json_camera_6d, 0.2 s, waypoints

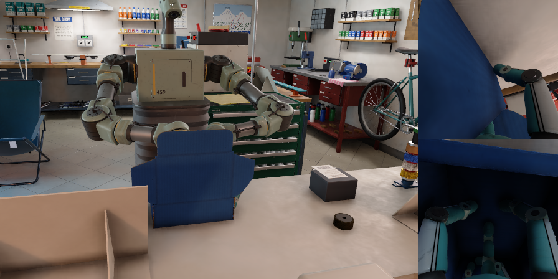R -97 219 1035, -2 95 31, 19 -30 93, 40, tips 0 -28 147, 25 14 147, -23 14 147. L 57 208 1051, 15 95 -29, 93 -4 36, 14, tips 0 18 146, 12 -8 144, -7 -10 144. Base. Camera 1393, 2 -95 -30
{"right": {"position": [-0.097, 0.219, 1.035], "rotation": [-0.981, -0.081, 0.177, 0.193, -0.302, 0.933], "gripper": 0.040, "thumb": [0.000, -0.028, 0.147], "index": [0.025, 0.014, 0.147], "middle": [-0.023, 0.014, 0.147]}, "left": {"position": [0.057, 0.208, 1.051], "rotation": [-0.332, 0.322, 0.887, 0.932, -0.036, 0.361], "gripper": 0.014, "thumb": [0.000, 0.018, 0.146], "index": [0.012, -0.008, 0.144], "middle": [-0.007, -0.010, 0.144]}, "base": [0.000, 0.000, 0.000]}

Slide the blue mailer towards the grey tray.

{"right": {"position": [-0.097, 0.220, 1.035], "rotation": [-0.981, -0.078, 0.180, 0.195, -0.299, 0.934], "gripper": 0.041, "thumb": [0.000, -0.028, 0.147], "index": [0.026, 0.014, 0.148], "middle": [-0.024, 0.014, 0.147]}, "left": {"position": [0.057, 0.208, 1.051], "rotation": [-0.331, 0.323, 0.886, 0.932, -0.036, 0.361], "gripper": 0.028, "thumb": [0.000, 0.022, 0.146], "index": [0.017, -0.011, 0.145], "middle": [-0.021, -0.013, 0.146]}, "base": [0.000, 0.000, 0.000]}
